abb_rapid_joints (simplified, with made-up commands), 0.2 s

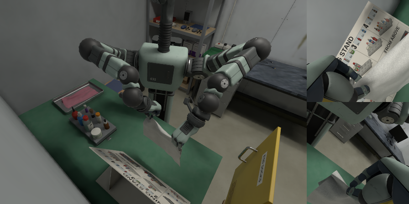R joints 124 15 70 88 49 -65 -134, 403 8 288, 0 0 -100, -75 66 0, 0, tips 13 32 104, 14 44 104, 5 38 52, -9 36 47. L joints 146 35 39 109 27 -17 -52, 516 134 286, 1 0 -100, -75 66 0, 0, tips 13 -31 103, 14 -43 104, 5 -38 53, -8 -36 47. Torso joints 746. Base. Camera 846 79 801, -72 -11 -68, -19 98 4
T_ROB_R: MoveAbsJ [124.0,14.7,69.5,87.9,49.5,-64.7,-134.2], v10, fine, tool0;
T_ROB_R: g_MoveTo 0.0;
T_ROB_R: Set_thumb [12.6,31.8,103.5];
T_ROB_R: Set_index [14.1,43.6,103.9];
T_ROB_R: Set_middle [5.2,38.1,52.3];
T_ROB_R: Set_ring [-8.8,36.1,46.7];
T_ROB_L: MoveAbsJ [145.7,34.6,38.7,109.2,27.4,-16.7,-51.9], v10, fine, tool0;
T_ROB_L: g_MoveTo 0.0;
T_ROB_L: Set_thumb [13.2,-30.7,103.3];
T_ROB_L: Set_index [14.4,-42.7,103.5];
T_ROB_L: Set_middle [5.4,-37.6,52.5];
T_ROB_L: Set_ring [-8.4,-36.1,47.1];
Set_torso [745.5];
Set_base [0.0,0.0,0.0];

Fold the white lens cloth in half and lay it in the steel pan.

T_ROB_R: MoveAbsJ [124.0,14.9,69.6,88.1,49.5,-64.6,-134.2], v400, fine, tool0;
T_ROB_R: Set_thumb [13.8,40.6,100.4];
T_ROB_R: Set_index [15.1,37.0,101.6];
T_ROB_R: Set_middle [5.1,37.5,53.2];
T_ROB_R: Set_ring [-8.7,35.7,47.3];
T_ROB_L: MoveAbsJ [145.8,34.5,38.8,109.3,27.5,-16.7,-51.8], v400, fine, tool0;
T_ROB_L: Set_thumb [13.7,-38.7,100.7];
T_ROB_L: Set_index [15.5,-36.2,100.9];
T_ROB_L: Set_middle [5.3,-37.4,52.9];
T_ROB_L: Set_ring [-8.3,-35.3,47.8];
Set_base [-11.6,-25.6,-5.9];
